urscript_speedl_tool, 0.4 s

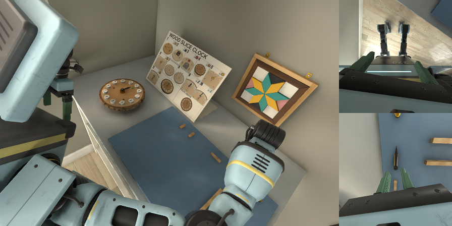R 320 563 279, -1 100 1, -59 0 -81, 28. L -329 448 392, -16 93 -34, 80 -8 -59, 110. Base. Camera 624, 9 73 68, 99 -12 0

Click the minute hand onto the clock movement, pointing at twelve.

speedl(in_tool([0.004, 0.000, 0.016, 0.00, 0.00, 0.00]), a=5) # right
rq_move(189) # right
speedl(in_tool([0.000, 0.000, 0.000, 0.00, 0.00, 0.00]), a=5) # left
rq_move(0) # left
set_base([0.000, 0.000, 0.000])
